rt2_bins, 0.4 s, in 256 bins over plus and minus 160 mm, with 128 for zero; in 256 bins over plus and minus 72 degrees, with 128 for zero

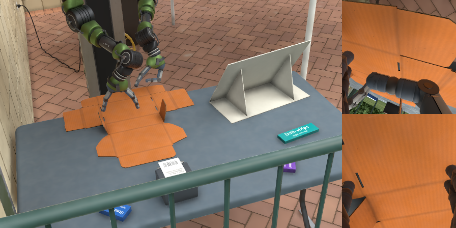R 551 -34 791, 0 0 -100, 14 99 0, 126, tips 0 -75 145, 12 74 147, -12 74 147. L 417 143 777, 47 -35 -81, 14 93 -33, 30, tips 0 -27 116, 12 -71 147, -12 -77 146. Base. Camera 2211 -247 1876, -80 21 -57, 29 96 -5

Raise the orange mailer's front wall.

0 128 128 128 128 128 128 0 128 128 128 128 128 128 128 128 128 74 111 94 131 118 126 192 128 128 128 128 128 128 128 128 128 128 128 128
